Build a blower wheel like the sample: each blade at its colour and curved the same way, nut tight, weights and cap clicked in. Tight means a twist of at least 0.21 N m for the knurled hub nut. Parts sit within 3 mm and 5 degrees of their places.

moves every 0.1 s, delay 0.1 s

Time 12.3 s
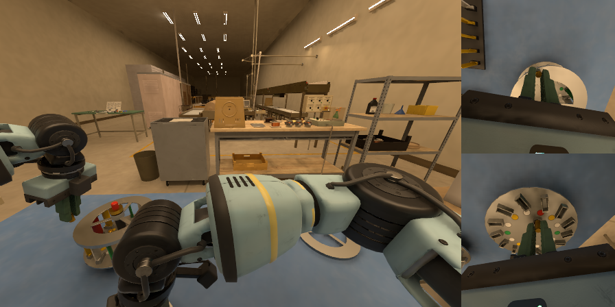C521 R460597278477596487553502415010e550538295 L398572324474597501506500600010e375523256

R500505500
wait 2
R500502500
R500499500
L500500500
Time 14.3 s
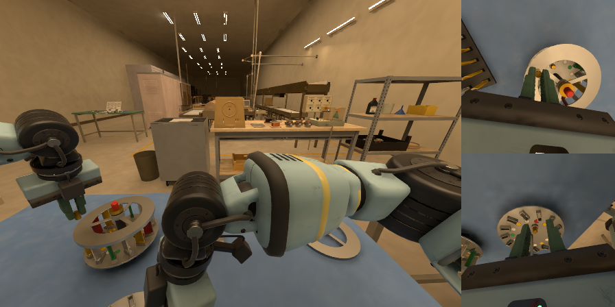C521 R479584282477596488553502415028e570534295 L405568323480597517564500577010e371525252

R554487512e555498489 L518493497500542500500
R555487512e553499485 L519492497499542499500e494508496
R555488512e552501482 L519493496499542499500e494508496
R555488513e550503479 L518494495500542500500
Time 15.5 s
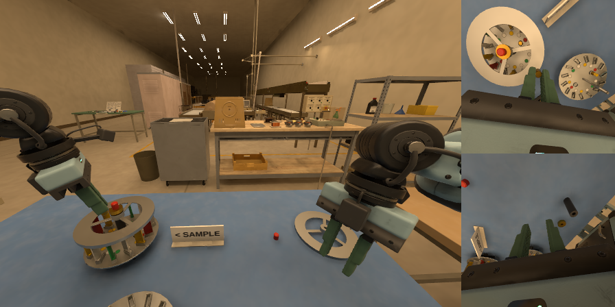C521 R546572298476596488553502415028e624539267 L429559316522597513551500414010e369529252

R504506502 L508510496500522499500
L504510498500512500500
R500500500 L502506499
hold
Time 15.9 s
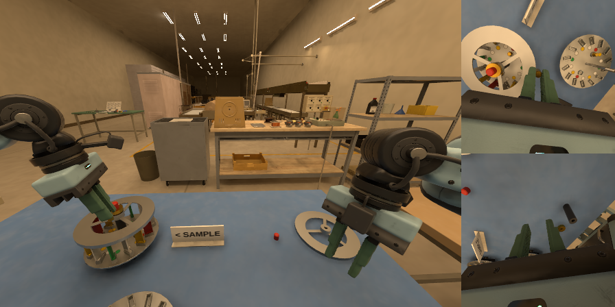C521 R547574298477596488553502415028e625540267 L432563315525597508531500405010e370531254

L500500500
hold
B496499500
B485497500
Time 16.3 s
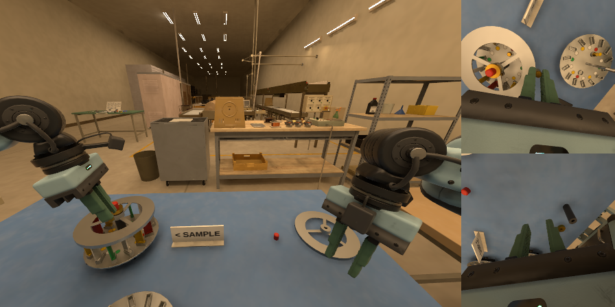C521 R547574298477596487553502415028e625540266 L432563315525597508532500405010e370531254

B470495499
B457492498
B448490498
B444489499
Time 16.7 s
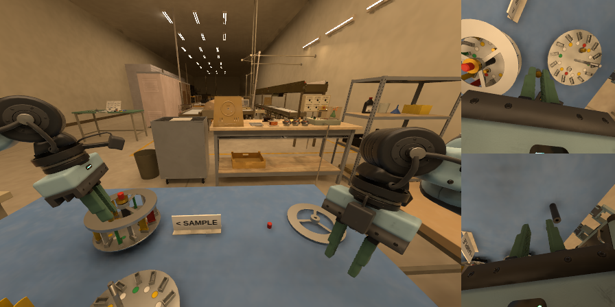C521 R547574298477596488553502415028e624540270 L432563315524597508532500405010e369531257

B446489499
B454491499
B464493499
B479496499
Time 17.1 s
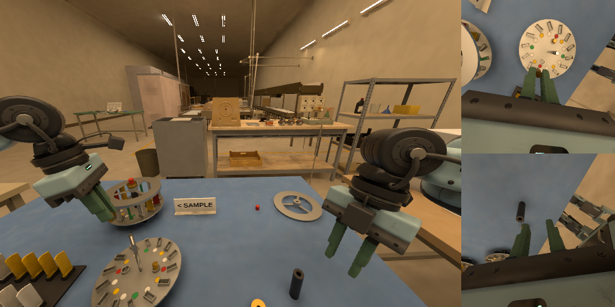C520 R547573299477596488553502415028e624540269 L432562315524597509532500405010e370531256

hold
hold
hold
hold
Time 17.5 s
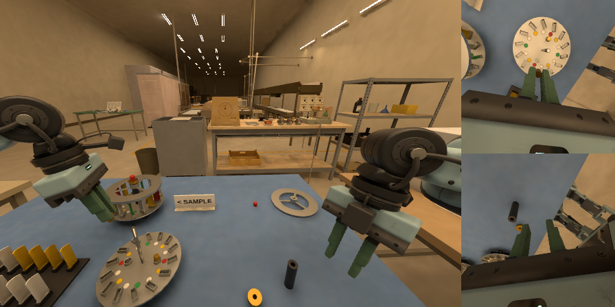C521 R547574298477596488553502415028e625540266 L432563315525597508532500405010e370531253

hold
hold
hold
L500510501500503500500
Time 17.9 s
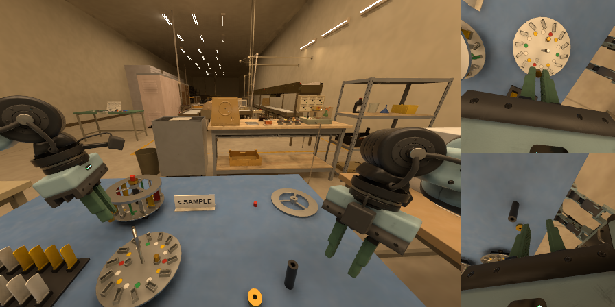C521 R547574298477596488553502415028e625540267 L432563315524597508532500405010e370531254

L500521500500506500500
L500534501500510500500
L499544502501513500500
L499548501501513499500
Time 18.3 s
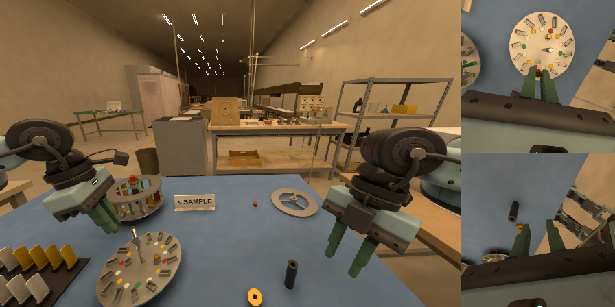C521 R547574298477596488553502415028e625540267 L432579316526597505515501401010e369537255

L499545501500511499500e497515500
L500533501500507500500e499509501
L501522500
L501511500501501500500
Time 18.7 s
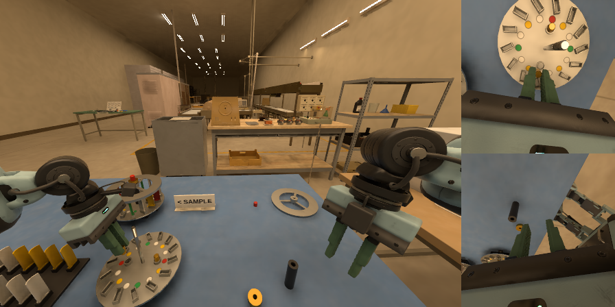C521 R547574298477596488553502415028e625540267 L432591316526596502507500400010e368543255

L499504500500501500500
hold
hold
L501496500
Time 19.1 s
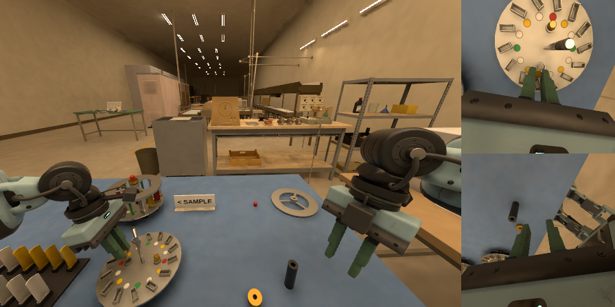C521 R547574298477596488553502415028e625540267 L432592316527596502506500400010e368543255

L502494499
L505496497
L506500496
L504501498
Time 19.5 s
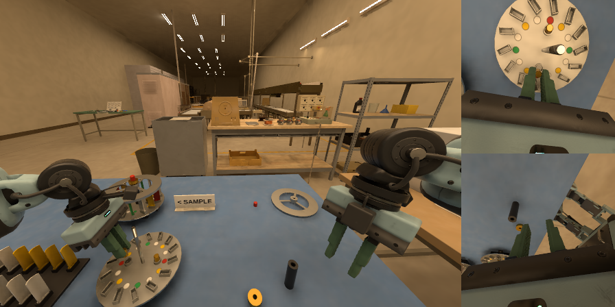C521 R547574298477596488553502415028e625540267 L433591315526596502506501400010e368543256

L502500499
hold
hold
L500505500
L500509500
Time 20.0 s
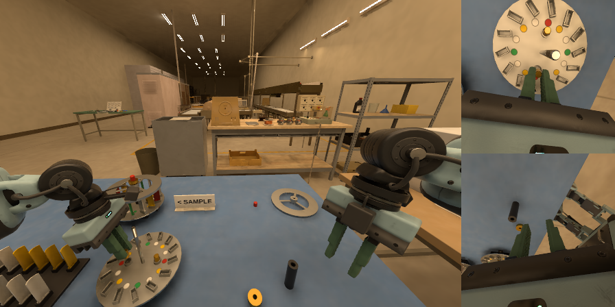C521 R547574299477596488553502415028e625540267 L434592315526596502506500400010e368543256

L499510500
L500507500501500499500
L500507500
L500506500500500500500
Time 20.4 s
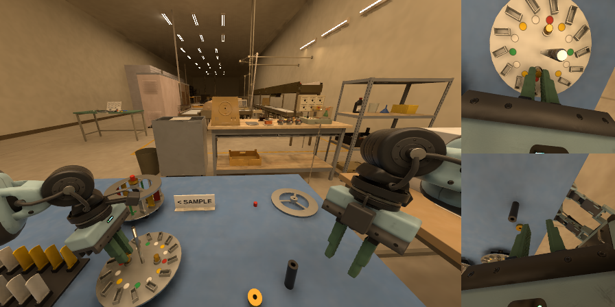C521 R547574299477596488553502415028e625540267 L434595315527596503506501400010e368545255

L500506500
L500505500
hold
hold
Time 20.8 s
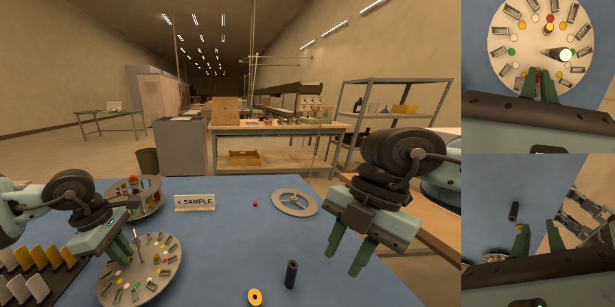C521 R547574299477596488553502415028e625540267 L434596315527596503506501400010e368545255

L500502500
L500499500
hold
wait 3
L500499500500500500518
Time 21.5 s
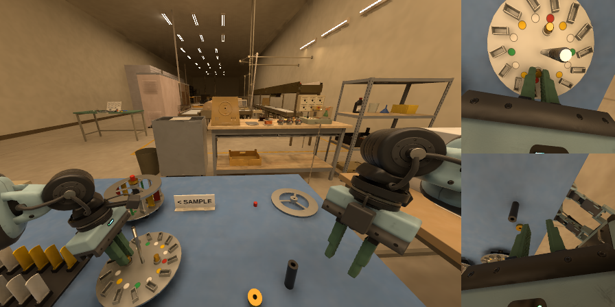C521 R547574298477596488553502415028e625540267 L434596314527596502506501400010e368545255

hold
hold
hold
L500499500
L499491500
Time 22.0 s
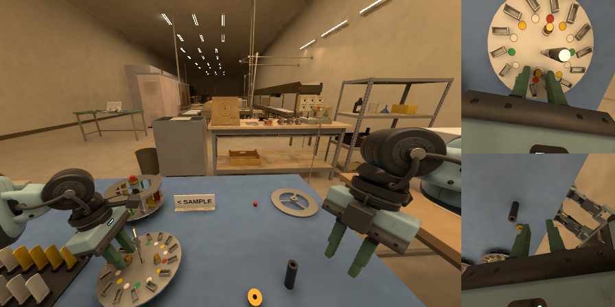C521 R547574298477596488553502415028e625540267 L434596315527596502506501400028e368545255

L496482499500497500500
L480480496499486502500
L463482492499475504493
L452487489498469505500e483493469
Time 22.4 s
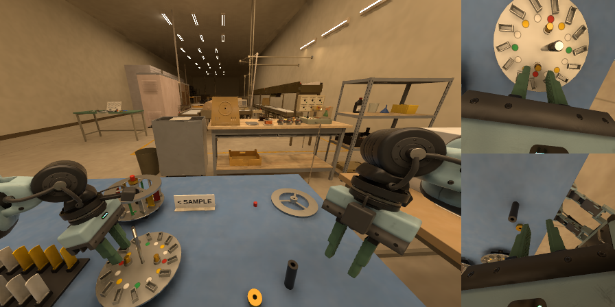C521 R547574298477596488553502415028e625540267 L425588313523597507526501403027e364543249

L449492488497467506500
L449494488496467506500
L448495488496466505500
L448495487496465504500
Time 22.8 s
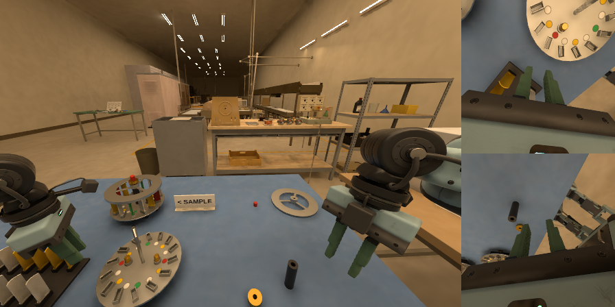C521 R547574298477596488553502415028e625540267 L406585308512599510564500423021e358543236

L449495486495466504500
L450495486494466504500
L450495486494466503500
L451498487494467502500
